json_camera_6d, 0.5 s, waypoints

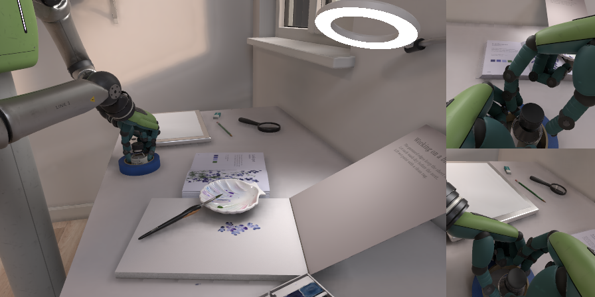R -231 -12 881, -21 79 58, 71 -29 64, 40, tips 15 19 125, 24 74 125, 6 74 125, -10 41 64, -21 39 58. L -231 24 904, 10 92 -39, -99 7 -9, 24, tips 15 -20 124, 16 -72 126, 6 -45 63, -10 -43 56, -22 -42 51. Camera 385, -3 -93 -37
{"right": {"position": [-0.231, -0.012, 0.881], "rotation": [-0.670, -0.548, 0.500, 0.712, -0.286, 0.641], "gripper": 0.040, "thumb": [0.015, 0.019, 0.125], "index": [0.024, 0.074, 0.125], "middle": [0.006, 0.074, 0.125], "ring": [-0.010, 0.041, 0.064], "little": [-0.021, 0.039, 0.058]}, "left": {"position": [-0.231, 0.024, 0.904], "rotation": [0.052, -0.394, -0.917, -0.994, 0.067, -0.085], "gripper": 0.024, "thumb": [0.015, -0.020, 0.124], "index": [0.016, -0.072, 0.126], "middle": [0.006, -0.045, 0.063], "ring": [-0.010, -0.043, 0.056], "little": [-0.022, -0.042, 0.051]}}

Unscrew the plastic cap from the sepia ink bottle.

{"right": {"position": [-0.232, -0.012, 0.882], "rotation": [-0.191, -0.659, 0.728, 0.981, -0.102, 0.165], "gripper": 0.040, "thumb": [0.015, 0.019, 0.125], "index": [0.024, 0.074, 0.125], "middle": [0.006, 0.074, 0.125], "ring": [-0.010, 0.040, 0.066], "little": [-0.021, 0.039, 0.059]}, "left": {"position": [-0.231, 0.024, 0.904], "rotation": [0.051, -0.394, -0.918, -0.994, 0.069, -0.084], "gripper": 0.009, "thumb": [0.014, -0.028, 0.123], "index": [0.016, -0.065, 0.124], "middle": [0.006, -0.045, 0.062], "ring": [-0.010, -0.043, 0.056], "little": [-0.022, -0.042, 0.051]}}
